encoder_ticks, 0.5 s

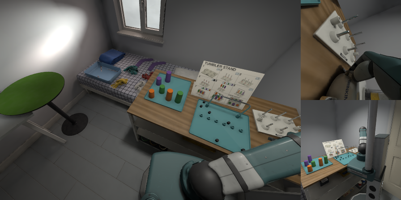R joints 63 54 88 -14 -37, 379 -631 49, -17 -47 -87, 83 -55 13, 0, tips 21 48 122, 16 54 126, 7 45 63. Torso joints 625. Base. Camera 15 189 769, 59 12 -80, 20 -98 0
2760,2663,3045,1893,1624,0,21,48,122,16,54,126,7,45,63,625,0,0,2048

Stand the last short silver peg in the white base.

2789,2668,3035,1897,1621,0,19,74,109,24,18,106,7,45,63,625,0,0,2047
